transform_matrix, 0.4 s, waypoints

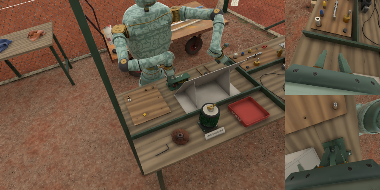R 458 -38 67, 0 0 -100, -99 13 0, 15. L 526 417 75, 4 63 -77, 100 -7 -1, 37. Base. Camera 1354 -482 1025, -66 16 -73, 39 91 -15
right matrix: -0.135 -0.991 0.004 0.458 -0.991 0.135 0.004 -0.038 -0.005 -0.003 -1.000 0.067; gripper: 0.015
left matrix: 0.060 0.997 0.042 0.526 0.771 -0.073 0.633 0.417 0.634 -0.005 -0.773 0.075; gripper: 0.037
base: 0.000 0.000 0.000

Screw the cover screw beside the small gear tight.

right matrix: 0.671 -0.742 0.003 0.458 -0.742 -0.671 0.005 -0.039 -0.002 -0.006 -1.000 0.067
left matrix: 0.060 0.997 0.042 0.525 0.771 -0.073 0.633 0.417 0.634 -0.005 -0.773 0.075
base: 0.000 0.001 0.000
